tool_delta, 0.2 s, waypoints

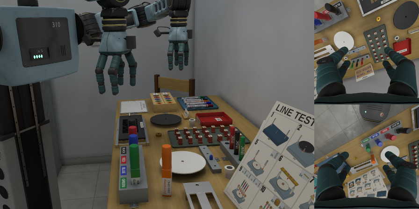R -105 156 706, 0 100 -1, 35 1 94, 80, tips 19 -47 131, 19 49 131, -19 49 131, -19 -49 131. L 76 156 1026, 0 100 0, 28 0 96, 80, tips 19 47 131, 19 -49 131, -19 -49 131, -19 49 131. Base. Camera 487, -1 29 96, 100 2 0

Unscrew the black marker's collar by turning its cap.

R531600563499500472467t500519500i500482500m500482500r500518500 L522522556500500458468t500482500i500517500m500517500r500483500 B500500500
